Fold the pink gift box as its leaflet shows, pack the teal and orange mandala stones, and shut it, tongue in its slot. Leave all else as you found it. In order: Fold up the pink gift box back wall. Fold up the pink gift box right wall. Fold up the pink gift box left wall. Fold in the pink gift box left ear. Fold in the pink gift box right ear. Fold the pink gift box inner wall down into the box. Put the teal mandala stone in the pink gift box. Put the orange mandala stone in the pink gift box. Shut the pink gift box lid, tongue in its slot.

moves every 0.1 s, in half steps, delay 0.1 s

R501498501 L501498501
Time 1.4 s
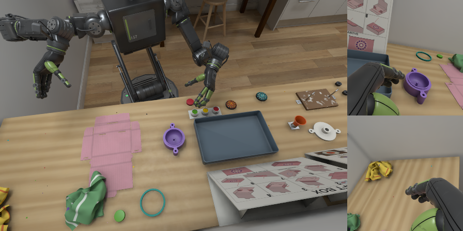C559 R389628356533557425406524477096t515488623i521606624m504606625r487607622l472604602e331613425 L519655374425559471470509595096t515512623i521394624m504394625r487393622l472396602e540683465

R501494501 L501494501
R501484501e500488500 L501486501e500486500
R503470503e500474500 L501472501e499472501
R503458503e500462500 L501460501e499460501
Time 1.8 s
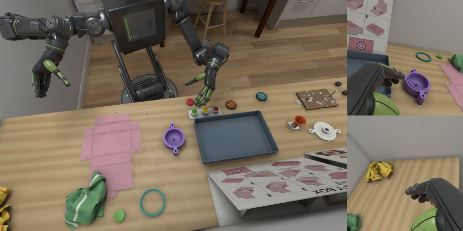C559 R389626355533557425406524477096t515488623i521606624m504606625r487607622l472604602e331611426 L519653373425559471470509595096t515512623i521394624m504394625r487393622l472396602e541682465

R501450501e501452501 L501450501e500454497
R501444501e501446504 L501444501e502452496
R501450501e501452501 L500450503e503456497
R501456501e500458500 L500456503e501458499
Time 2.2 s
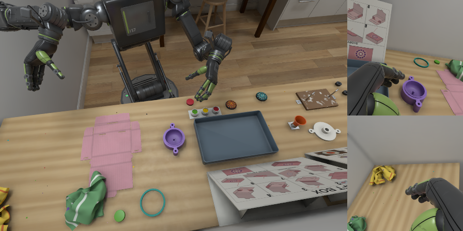C559 R389615356533557425406524477096t515488623i521606624m504606625r487607622l472604602e331601426 L519642373425559470470509595096t515512623i521394624m504394625r487393622l472396602e541672464

R501458501e500462500 L501458501e500460500
R501456501e500460500 L501456501e499460499
R500460503e499464499 L501460501e499462501
R501458504e500462500 L501460501e499460501
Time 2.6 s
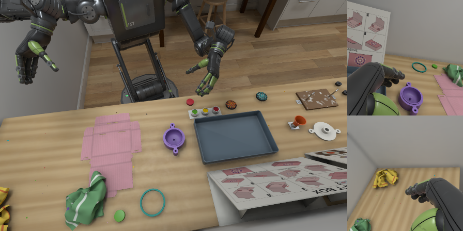C559 R389606355533557425406524477096t515488623i521606624m504606625r487607622l472604602e331592426 L519633373425559471470509595096t515512623i521394624m504394625r487393622l472396602e541663464

R503456503e500460500 L500460503e500460503
R501456501e500460500 L501458504e500460500
R501458501e500460500 L503458503e500460500
R501458504e500462500 L501458501e500460500
